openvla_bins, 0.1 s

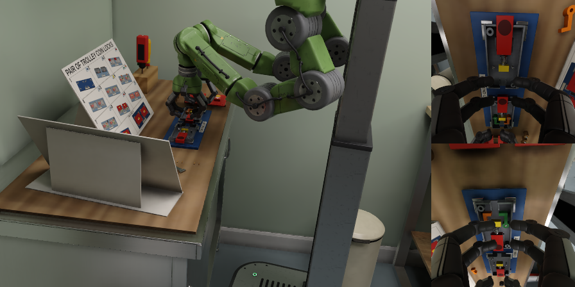R -63 -142 1674, -10 97 22, 99 12 -7, 22, tips 18 -19 130, 18 19 131, -18 19 131, -18 -18 131. L -96 -91 1529, -5 86 51, -99 -11 8, 28, tips 18 22 131, 18 -22 131, -18 -22 130, -18 22 130. Base. Camera 621, 6 -91 -41

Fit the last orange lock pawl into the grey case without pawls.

128 125 127 128 128 128 43 128 128 128 128 128 128 128 128 128 128 128 128 128 128 128 128 128 128 58 128 128 128 128 128 128 128 128 128 128 128 128 128 128 128
